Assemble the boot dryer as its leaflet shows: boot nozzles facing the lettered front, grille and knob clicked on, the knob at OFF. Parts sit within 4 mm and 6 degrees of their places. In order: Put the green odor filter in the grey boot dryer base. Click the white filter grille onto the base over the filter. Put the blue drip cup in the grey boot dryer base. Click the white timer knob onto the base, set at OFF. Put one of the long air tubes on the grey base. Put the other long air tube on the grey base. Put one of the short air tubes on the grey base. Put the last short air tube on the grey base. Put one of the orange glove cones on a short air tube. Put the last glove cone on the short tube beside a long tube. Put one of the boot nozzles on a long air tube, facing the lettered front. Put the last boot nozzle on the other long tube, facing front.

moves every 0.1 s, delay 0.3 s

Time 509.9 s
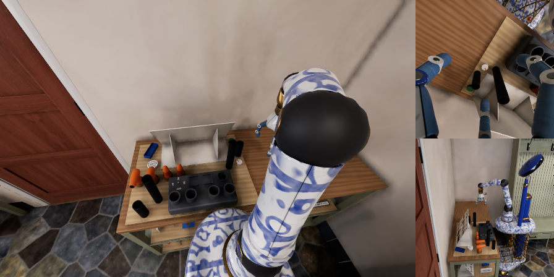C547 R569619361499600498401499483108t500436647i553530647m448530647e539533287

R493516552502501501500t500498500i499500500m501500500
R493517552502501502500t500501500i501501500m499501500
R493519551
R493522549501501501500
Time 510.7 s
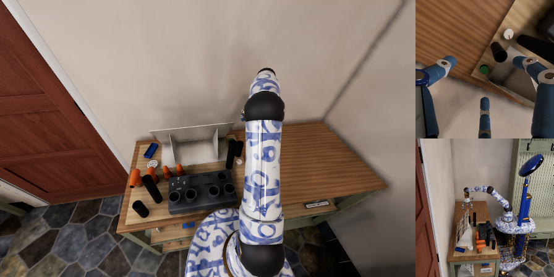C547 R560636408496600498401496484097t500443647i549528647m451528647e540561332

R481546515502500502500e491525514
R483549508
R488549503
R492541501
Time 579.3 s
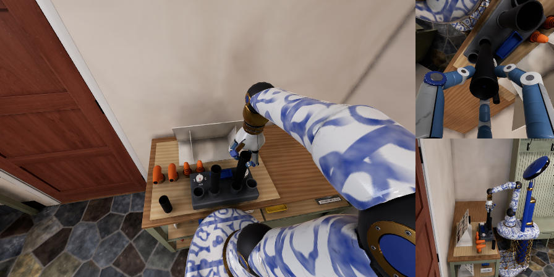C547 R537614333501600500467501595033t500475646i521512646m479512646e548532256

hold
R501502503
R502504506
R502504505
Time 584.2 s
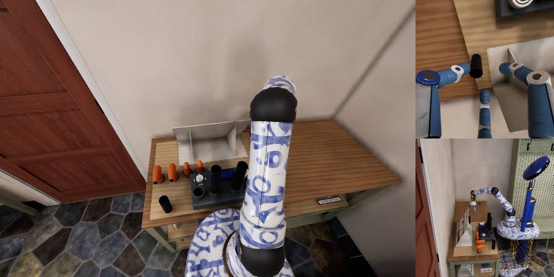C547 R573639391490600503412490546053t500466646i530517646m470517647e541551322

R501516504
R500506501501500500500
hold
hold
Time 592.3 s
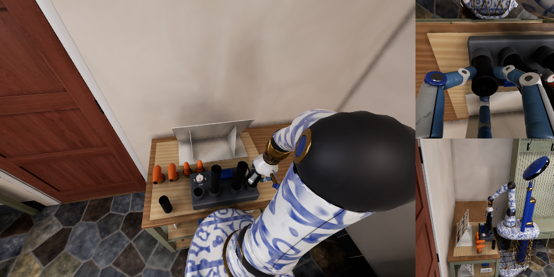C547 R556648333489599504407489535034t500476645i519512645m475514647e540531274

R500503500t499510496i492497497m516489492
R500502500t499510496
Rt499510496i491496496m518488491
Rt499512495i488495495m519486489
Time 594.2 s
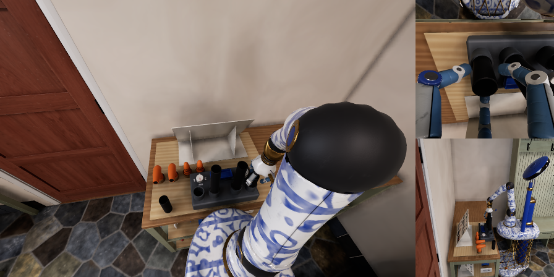C547 R556651334489599503407489535050t500467646i528516646m471517647e540531278

R500466499
R499463500
R498462501
R496462500
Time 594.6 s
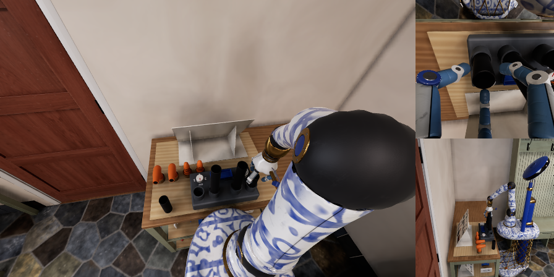C547 R556645334489599504407489535053t500466646i530517647m470517647e540531273

R493461499
R490461499499500500500
R482460498499501499500
R472461496500502498500
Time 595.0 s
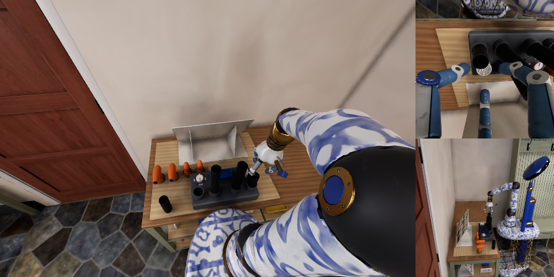C547 R555628334490599504407489535053t500465646i530517647m470517647e542531260

R462472494500503498500e505503483
R454486492499503498500
R450498491499503499500
R449506490499503499500
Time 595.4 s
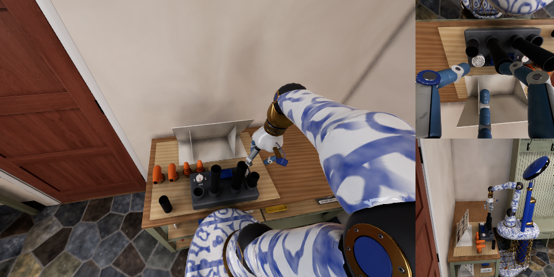C547 R545609333493600504408492538053t500465646i530517647m470517647e543533249

R450510488499503499500
R450512488500503499500
R450513487500502499500
R450514487499502499500
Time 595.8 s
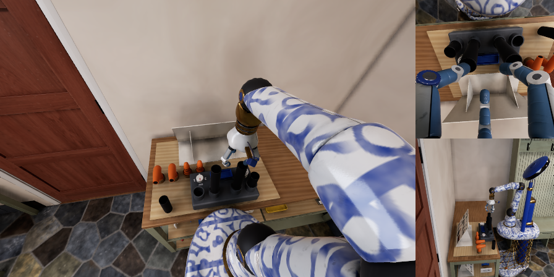C547 R523609328497600504409496542053t500465646i530517647m470517647e543533248

R451517487499503499500
R452519488499503499500
R453522488500503499500
R454525489500503499500
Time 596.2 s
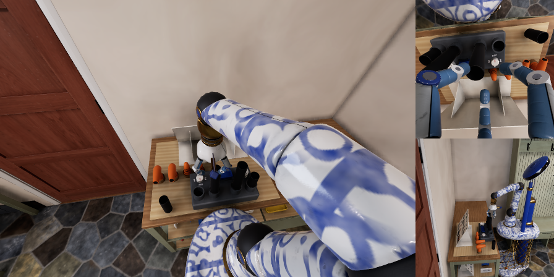C547 R504614323500600504411499545053t500465646i530517647m470517647e541532251

R456528490499502499500
R458531491499502499500
R460534492
R462536493
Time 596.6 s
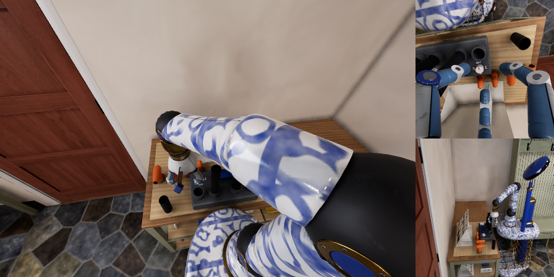C547 R484623318505600503413502550053t500465646i530517647m470517647e535531263

R466539494
R471539496
R480535496
R489527497500500502500
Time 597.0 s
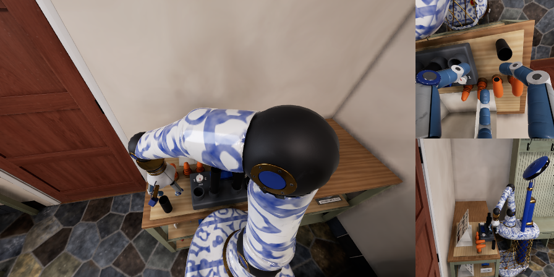C547 R465640315507600502414505552053t500465646i530517647m470517647e520534284

R496515499
R499505500
hold
hold
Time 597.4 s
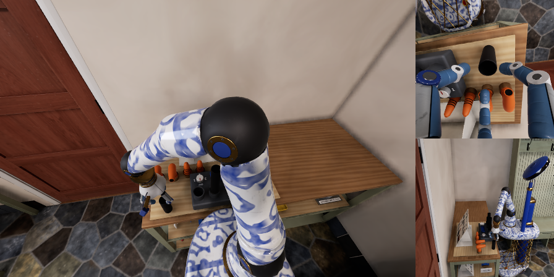C547 R458653313506600502415504552053t500465646i530517647m470517647e513538292

R500514500
R501527500
R501527501
R500520500
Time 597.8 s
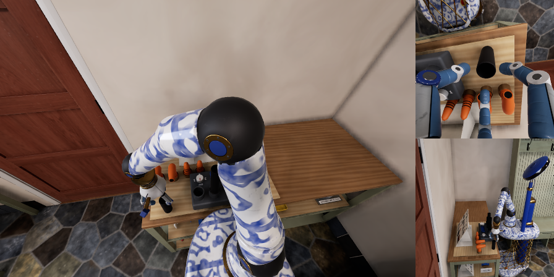C547 R457654313506600502414503552053t500465646i530517647m470517647e513538292

R500511499
hold
hold
hold
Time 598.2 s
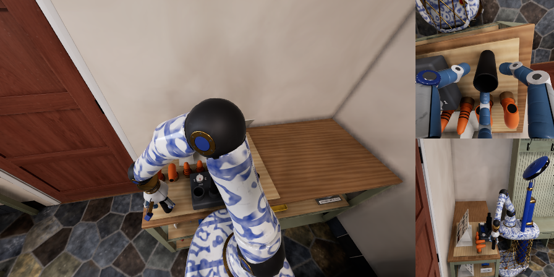C547 R458665314506600502415504552053t500465646i530517647m470518647e507542297

Rt500502500i498499500m503498500
Rt500508500i493496500m508495500
Rt500512500i490494500m511494500
Rt500512500i490494500m511493500
Rt500511500i490494500m507496500
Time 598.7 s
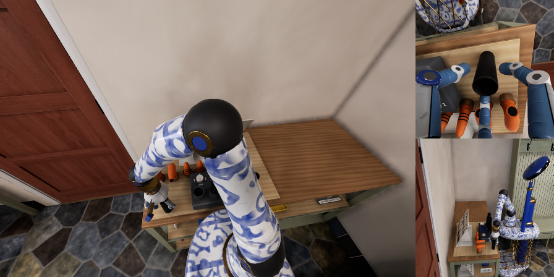C547 R458665314506600503414503552051t500466646i529517647m471517647e507542297

Rt500504498i493496497m508495496
Rt500509495i485491492m516491491
Rt500514492i479487487m523487486
Ri480489488m521489488
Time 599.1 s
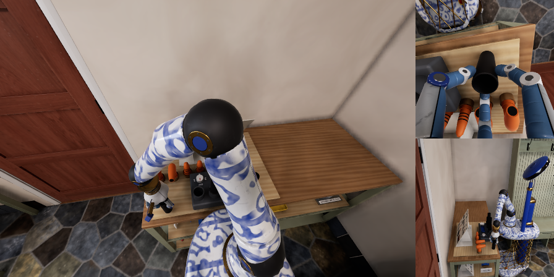C547 R458665314505600503414503552036t500476648i523514648m477513649e507542297

Ri480490490m519490490
hold
hold
R504488503499501500500
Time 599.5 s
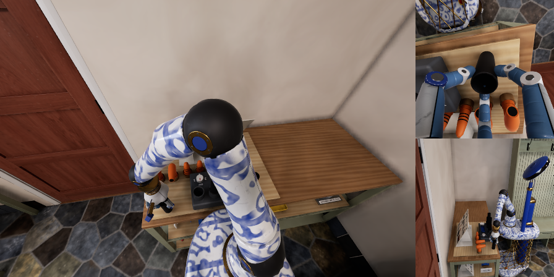C547 R458665314506600503414503552034t500475646i522512646m479512646e507542297

R508475506499502500500
R516467509499504500500
R522465511498505500500
R527465511498505500500
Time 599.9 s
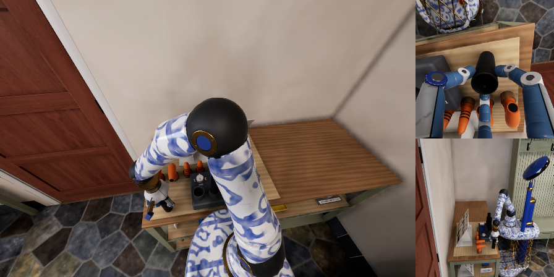C547 R459662314505600502415504553034t500475646i522513646m479512646e509541296

R530465509498506499500
R533467506498506499500
R536472505498505499500
R539480504498505499500
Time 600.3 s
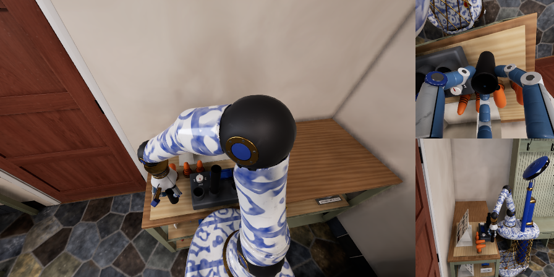C547 R469646319504600499419504559034t500475646i522513646m479512646e520535288

R540489504498504499500
R533499504
R524505504i481489490
R513504503
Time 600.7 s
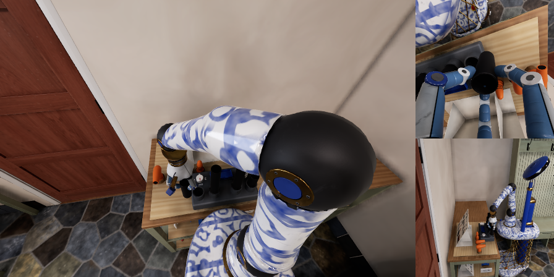C547 R485636321504600496424506565034t500475646i522513646m479512646e530531274

hold
hold
hold
R501502502
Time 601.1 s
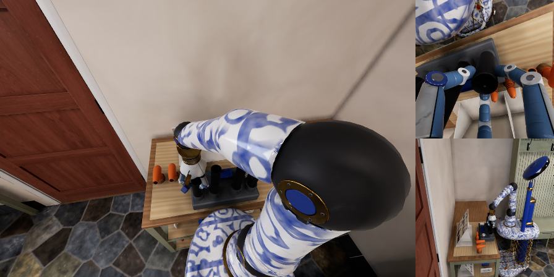C547 R493637322505600495424506565034t500475646i522513646m479512646e532531270

R503503505
R503503505
R501503503
R500505501
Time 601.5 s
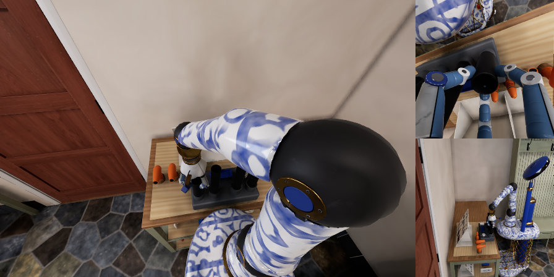C547 R494637323505600495424507565034t500475646i522513646m479512646e532531271

R500506500
R500508500
R500511499
R501515499500500501500
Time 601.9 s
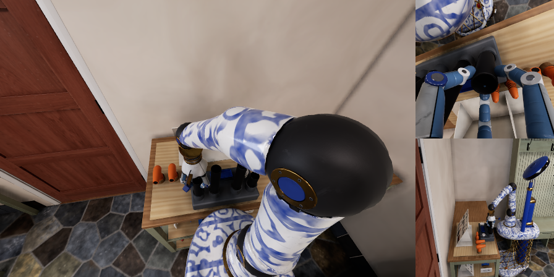C547 R494639324505600495425507565034t500475646i522513646m479512646e532531273

R501523499
R501525499
R501520498499500500500
R501513498t500514494i484486492
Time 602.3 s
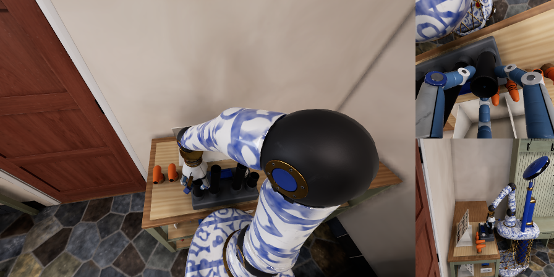C547 R494644324504600496424506565033t500475646i521513645m479512645e531531275

hold
Ri483487492m519490491
hold
R501505498
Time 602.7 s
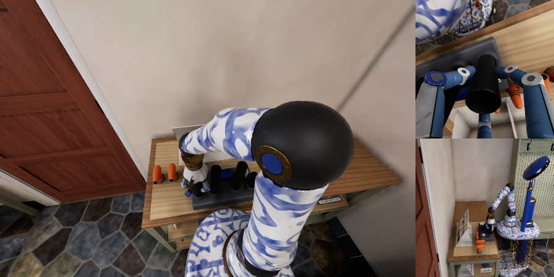C547 R494649324504600495424506565033t500475646i521514645m479511645e529532280

R501499497
R501493496
R500493499
R500496503501500500500
hold
R500499501i481488490
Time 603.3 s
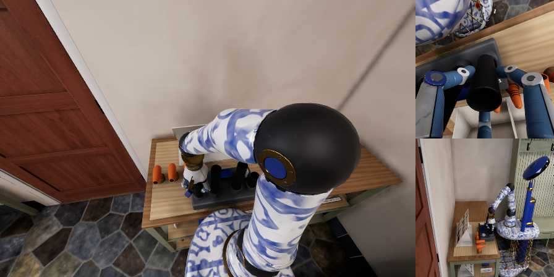C547 R495647323504600495424506565033t500475646i521514646m480512645e530531277

hold
hold
R500500503500500502500
R500500506500500504500
hold
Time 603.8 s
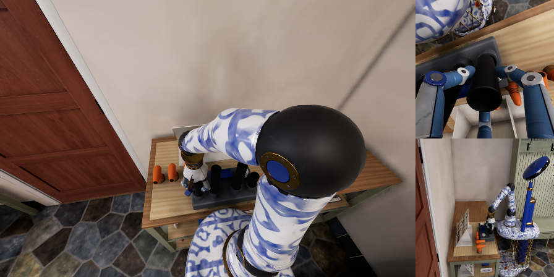C547 R495647324504600496425506565033t500475646i521514646m480512645e530531277

hold
R500500500
Rm517489491
R500501500
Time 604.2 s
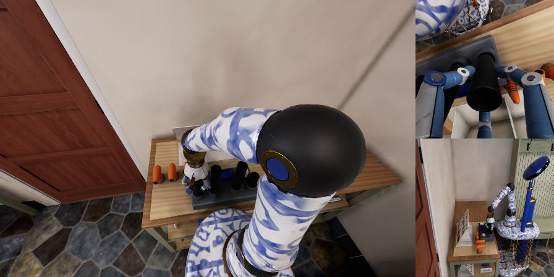C547 R494647326501600496424503565033t500475646i521514646m480512645e531531277

R500502500
R500504500
R500506500499500500500
R500508500
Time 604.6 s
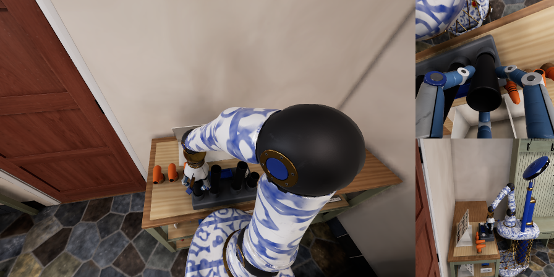C547 R494647326501600496424503565033t500475646i521514646m479511645e531531278

R500513500
R500517499
R500516499
R500514499
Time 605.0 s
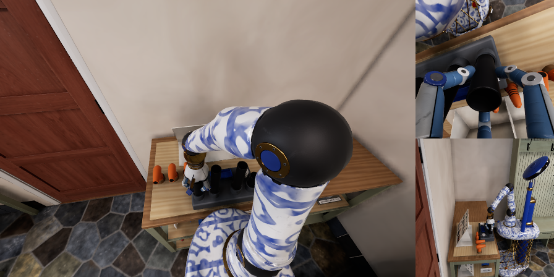C547 R494650326501600495424504565033t500475646i521514645m479511645e530532280

R500510500
R500507500
hold
hold
